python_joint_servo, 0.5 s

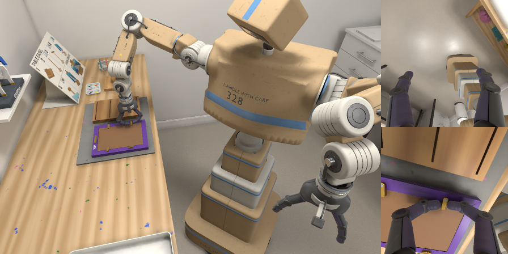R joints 4 108 -41 116 -48 1 -36, 197 -545 22, 0 1 -100, -82 57 1, 11, tips 0 -15 128, 0 12 129. L joints 136 18 -132 74 -79 47 -135, 454 279 283, 0 0 -100, 0 -100 0, 126, tips 0 75 146, 0 -74 147. Torso joints 457. Base. Camera 847 189 857, -63 -38 -67, -51 86 0
right.servo_j([0.069, 1.885, -0.720, 2.021, -0.830, 0.020, -0.633])
right.gripper.move(0.011)
right.move_thumb(0.000, -0.015, 0.128)
right.move_index(0.000, 0.012, 0.129)
left.servo_j([2.374, 0.309, -2.305, 1.298, -1.376, 0.812, -2.352])
left.gripper.move(0.126)
left.move_thumb(0.000, 0.075, 0.146)
left.move_index(0.000, -0.074, 0.147)
torso.move(0.457)
base.move(0.000, 0.000, 0.000)

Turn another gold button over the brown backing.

right.servo_j([0.023, 1.865, -0.558, 2.058, -0.939, 0.011, -0.736])
right.gripper.move(0.018)
right.move_thumb(0.000, -0.017, 0.130)
right.move_index(0.000, 0.016, 0.131)
